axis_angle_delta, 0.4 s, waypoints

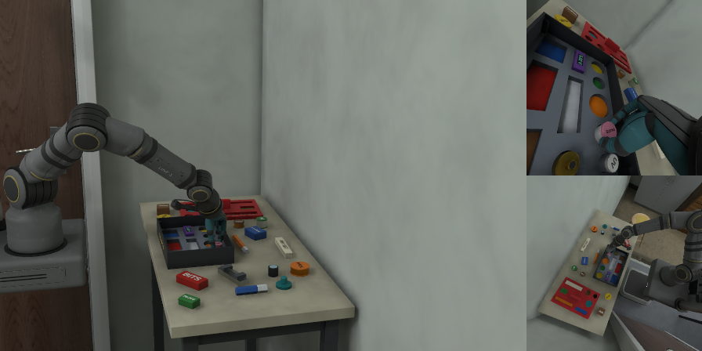R 516 9 37, -1 -2 -100, 64 77 -2, 13, tips 13 22 105, 14 58 105, 5 38 53. Base. Camera 222 -1632 703, 24 93 -28, 97 -24 1

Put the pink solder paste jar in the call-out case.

position: 0.0 -0.1 -0.1; rotation: 0.65 -0.76 -0.03 1.1; gripper: 0.0; thumb: 0.1 1.2 -0.3; index: 0.1 -1.1 -0.3; middle: 0.0 0.0 0.0
base: 0.0 0.0 0.0
